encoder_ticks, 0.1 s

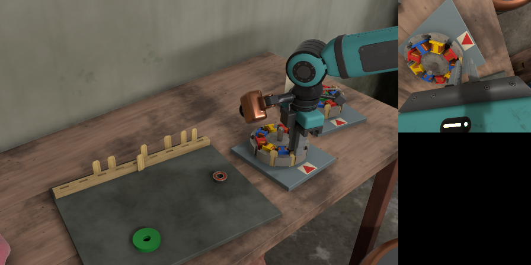R joints 42 -10 123 0 67 -46, 406 -310 78, 0 0 -100, -8 100 0, 15. Camera 855 439 710, -22 -79 -57, -96 26 0
2525,1931,3447,2048,2812,1520,15

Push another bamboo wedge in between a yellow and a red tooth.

2505,1957,3407,2048,2828,1517,15
